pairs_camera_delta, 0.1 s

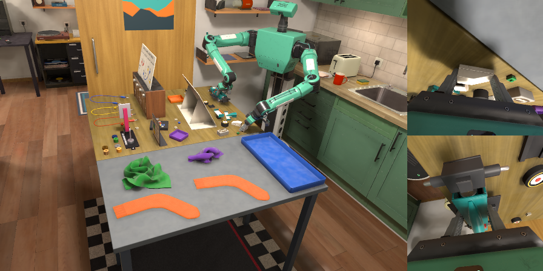R 138 -334 2307, -27 45 85, -91 15 -38, 49. L 272 -56 1948, -48 55 68, -58 38 -72, 68. Base. Camera 954, 6 -86 -51

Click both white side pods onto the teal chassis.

R: position x=-1 y=+10 z=+7 rotation rx=-0.6 ry=+0.1 rz=-0.3 grip=-10 | L: position x=-1 y=+1 z=+0 rotation rx=+0.1 ry=+0.1 rz=-0.1 grip=-10 | base forward=+0 left=+0 turn_left=+0.0
